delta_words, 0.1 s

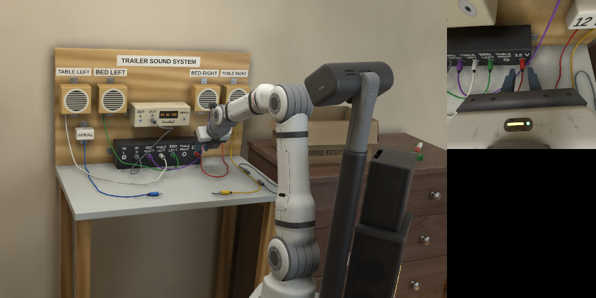R -22 602 1856, -32 71 62, 89 0 46, 26. Base. Camera 686, 3 31 95, 100 -9 0

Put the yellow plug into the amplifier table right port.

R right 11 up 15 near 25 ccw 5 B500500500
